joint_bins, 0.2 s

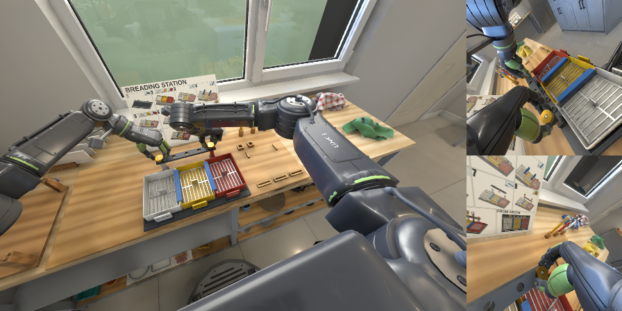R joints 87 16 -93 83 55 -105 119, 558 -97 928, 0 1 -100, 59 -81 0, 23, tips 17 28 124, 24 65 125, 6 67 125, -10 42 56, -22 42 51. L joints 81 27 -80 60 114 -77 -71, 559 104 926, 0 1 -100, 16 99 1, 23, tips 12 -28 124, 24 -66 126, 6 -66 125, -10 -43 56, -22 -42 51. Torso joints 407. Base. Camera 99 -27 1373, 62 -23 -75, -35 -94 0

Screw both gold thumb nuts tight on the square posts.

130 152 124 159 116 166 77 80 128 125 128 128 131 128 128 132 128 128 128 128 128 128 128 130 151 119 176 97 176 219 83 128 132 128 128 124 128 128 125 128 128 128 128 128 128 128 127 128 128 128
